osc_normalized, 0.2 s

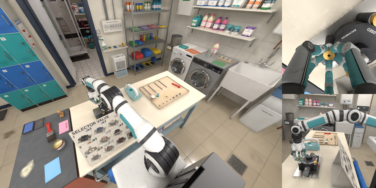R 781 147 124, 0 -1 -100, -100 -2 0, 21, tips 0 -19 146, 17 -6 146, 11 15 145, -11 15 145, -17 -6 145. Base. Head -33 44. Camera 12 143 856, 59 -39 -70, -55 -83 0

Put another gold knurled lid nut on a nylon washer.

[-0.003, 0.000, -0.020, 0.000, 0.000, 0.000, 0.92, 0.000, 0.000, 0.000, 0.000, 0.000, 0.000, 0.000, 0.000, 0.000, 0.000, 0.000, 0.000, 0.000, 0.000, 0.000, 0.000, 0.000, 0.000, 0.000, 0.000]
